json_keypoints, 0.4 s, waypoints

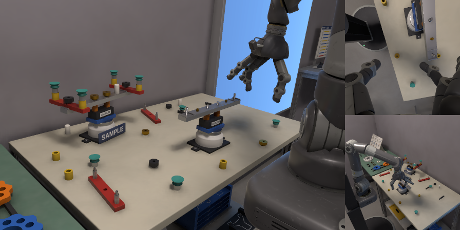R 349 -233 199, 4 9 -99, 97 -26 2, 98, tips 0 -67 176, 30 124 157, 0 54 178, -30 124 157. Base. Camera -74 634 428, 64 -68 -34, -71 -70 6
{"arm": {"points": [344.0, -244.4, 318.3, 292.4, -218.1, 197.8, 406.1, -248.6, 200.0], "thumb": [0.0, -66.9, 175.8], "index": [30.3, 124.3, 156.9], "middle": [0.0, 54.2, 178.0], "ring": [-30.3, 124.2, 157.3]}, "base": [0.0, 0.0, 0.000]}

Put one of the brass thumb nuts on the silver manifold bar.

{"arm": {"points": [308.3, -285.5, 278.2, 274.5, -254.6, 159.0, 355.6, -287.1, 159.6], "thumb": [0.0, -52.6, 175.7], "index": [30.3, 124.0, 157.2], "middle": [0.0, 35.2, 178.0], "ring": [-30.3, 124.5, 157.1]}}
